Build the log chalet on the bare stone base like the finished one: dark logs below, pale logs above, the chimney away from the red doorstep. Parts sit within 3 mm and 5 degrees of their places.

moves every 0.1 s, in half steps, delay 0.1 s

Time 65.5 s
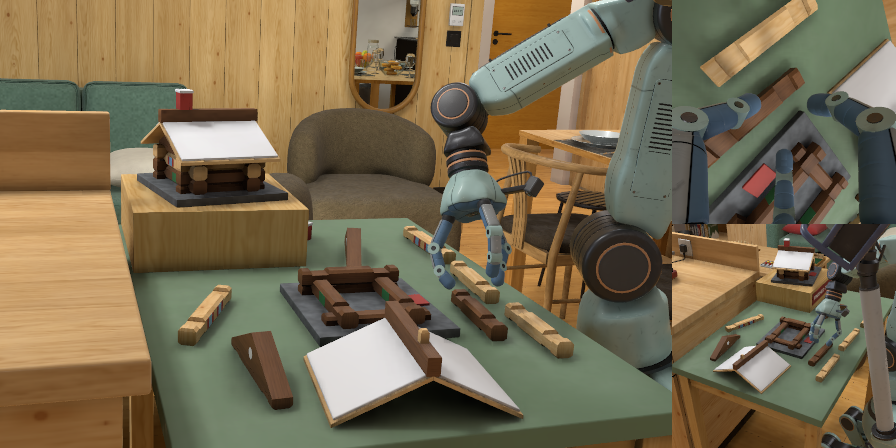C514 R555586539513583445425472440056t500469647i527516647m460523647e623493565

Rm511494500
Rt500499500i501500500m505497500
Rm505497500
hold
hold
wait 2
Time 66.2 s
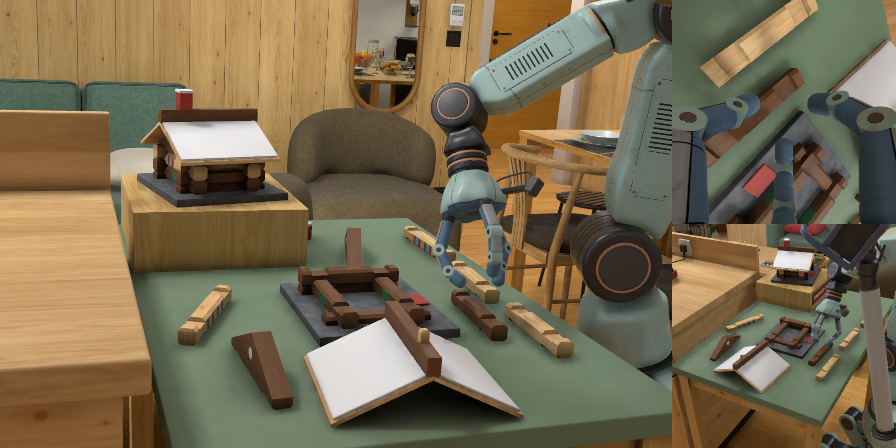C514 R555586539513583445425472440048t500468647i528516647m472516647e623493565

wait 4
R500520500
R500540500
R500544500502500502500
R500538500
R500530500
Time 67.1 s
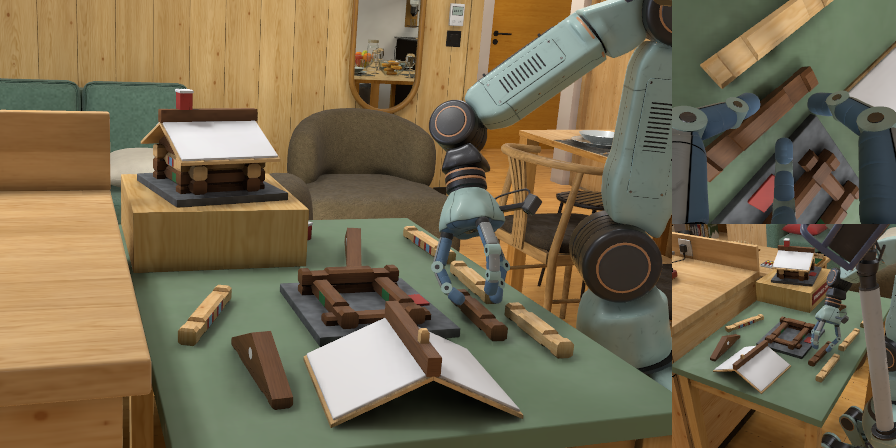C514 R555594539512583446425472440048t500468647i528516647m472516647e619493566

R500522500500500500500
R500514500
R500510500
hold
hold
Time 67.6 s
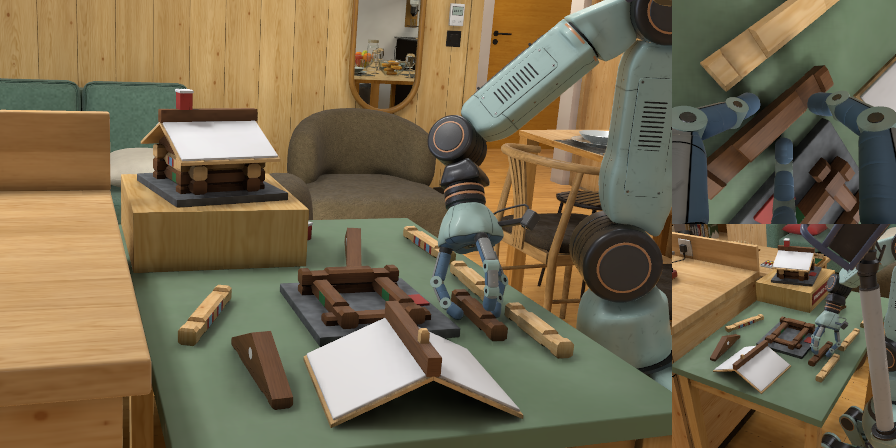C514 R555598539512583446425472440048t500468647i528516647m472516647e615492566

hold
Rt500513500m509495500
hold
hold
hold
Rt500503499m503498499
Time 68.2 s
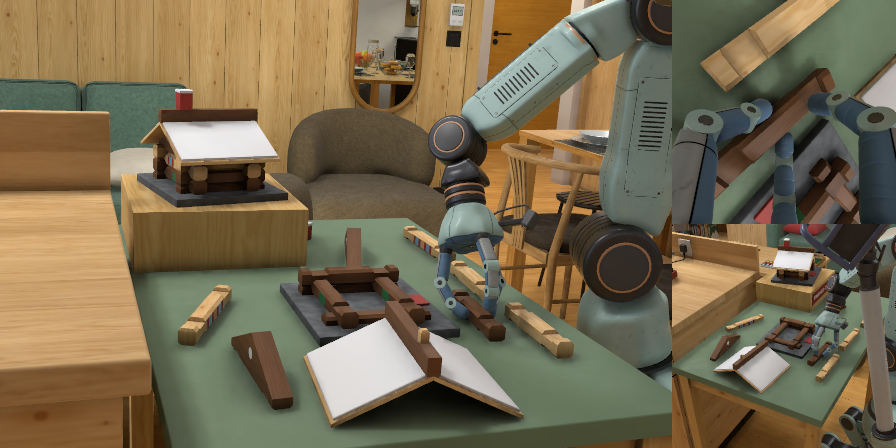C514 R555598539512583446425472440035t500479647i528516647m480512647e615492566

Rt500504499m504497498
Rt500505498m506495497
Rm507494497
Rm507493496
Rm507492496
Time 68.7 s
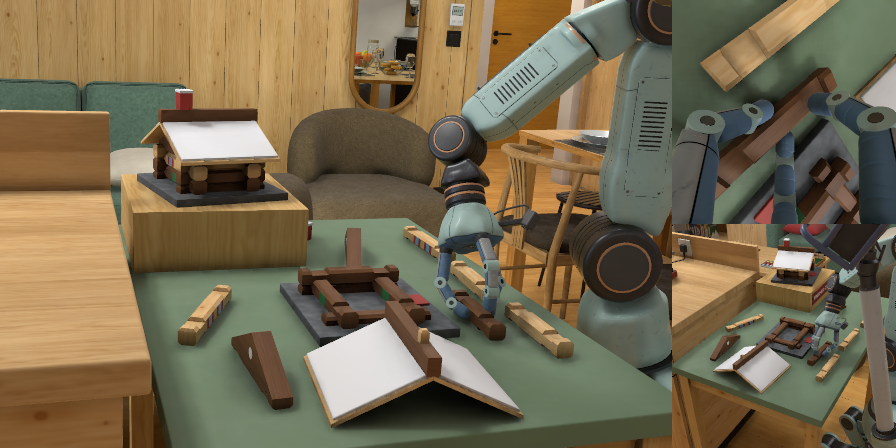C514 R555598539512583446425472440033t500481647i528516647m482512647e615492566

hold
hold
R500482500
R498462500500504500500
R486452496500516500500
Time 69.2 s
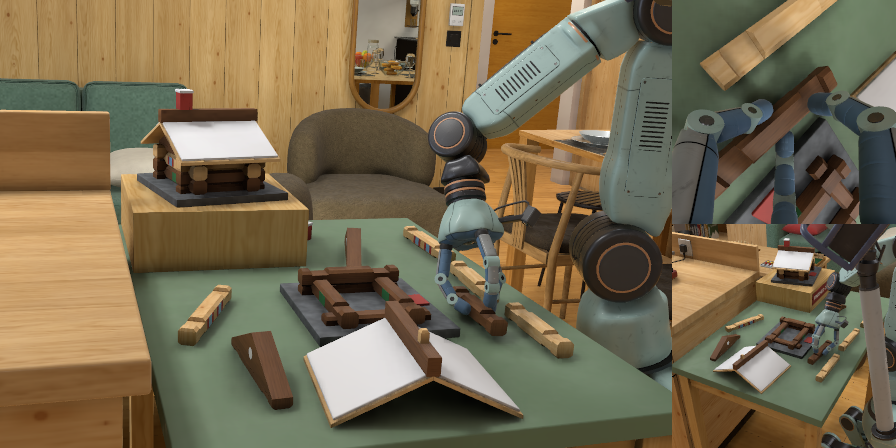C514 R555596539512583446425472440033t500480647i528516647m482511646e616492566

R474452493500530498500
R466462489500540498500
R460474487500548498500
R458484485500550498500
R460490485500550498500
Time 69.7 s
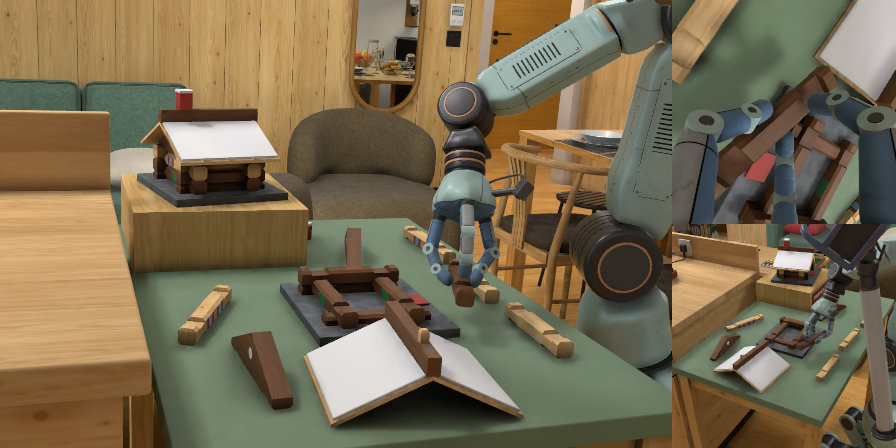C514 R546586536495583445409474468033t500480647i528516647m482511646e626493566

R460494487500550500500
R460496487500550500500
R458498485500550500500
R460500485500550500500
R462500487500548500500
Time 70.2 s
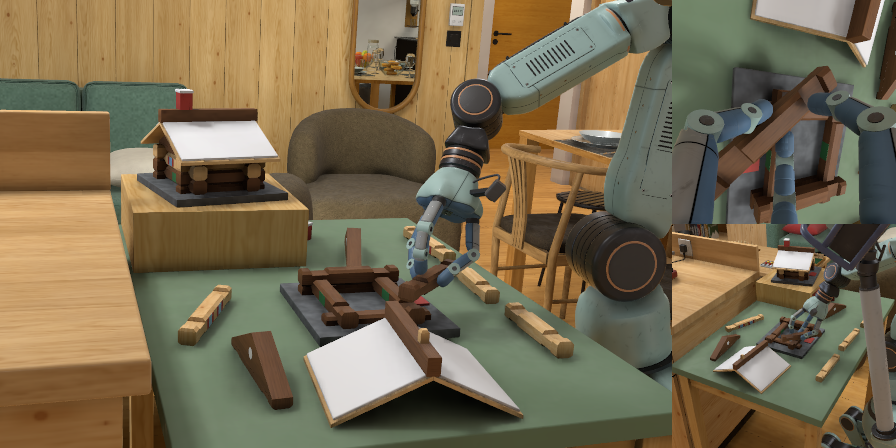C514 R534584532472584453404475513033t500480647i528516647m482511646e629494573

R464500487500544500500
R468502487498538500500
R470502489498536500500
R474502491498532500500
R476502490498530500500
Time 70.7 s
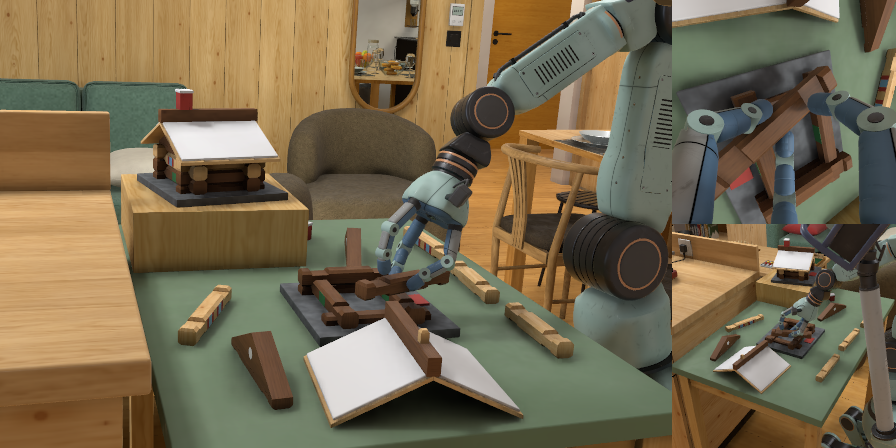C514 R525585529457584466415476547033t500480647i528516647m482511646e624493581

R476504490500530498500
R476502490500528498500
R476504490498528500500
R478504490498528500500
R486502494500518500500
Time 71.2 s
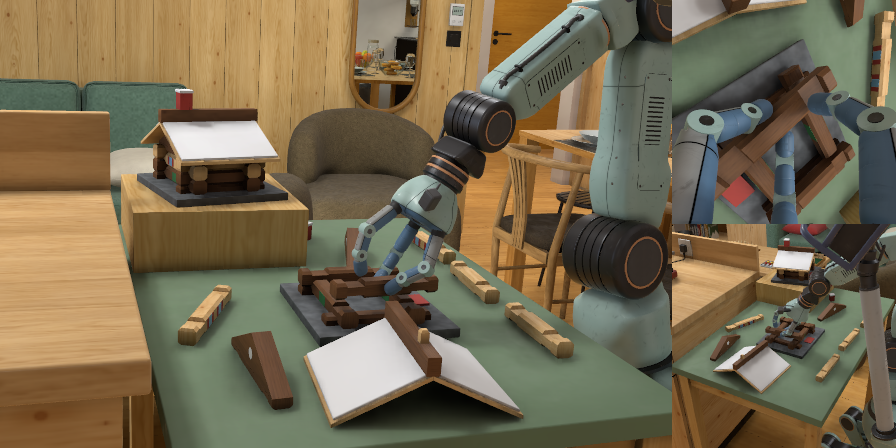C514 R518586527450584477430477568033t500480647i528516647m482511646e615493582

hold
hold
hold
R500510502498502500500
R500518506496502500500
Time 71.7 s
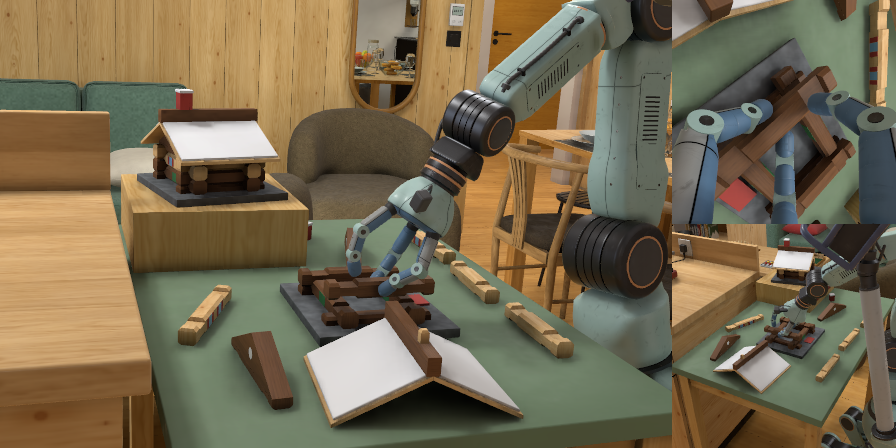C514 R517586527449584480434477572033t500480647i528516647m482511646e613493582

R500520504
R500518502
R500516500
R500512500
R500508500
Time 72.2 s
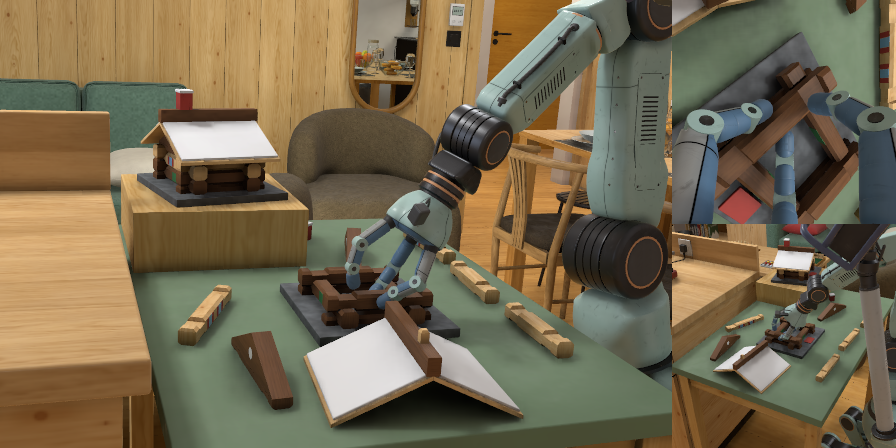C514 R517591527449584479434478572033t500480647i528516647m482511646e611493580

R500506500
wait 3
Rt500501500m499500500
Rt500501500m501500500
Rt500498500i502501500m498501500
Rt500496500i504502500m497501500
R500498500t500489499i506503500m492504500
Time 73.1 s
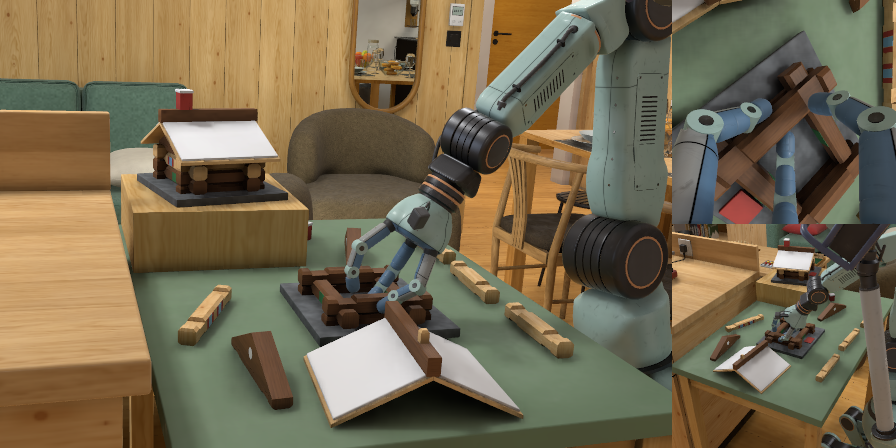C514 R517592527449584479435478572035t500478647i529516647m481512646e610493580

R500494500i502501500m492503500
R500480500i498499500
R498468500t500498500i495497500
R486466500500492502500
R474470501500484502500t500501500
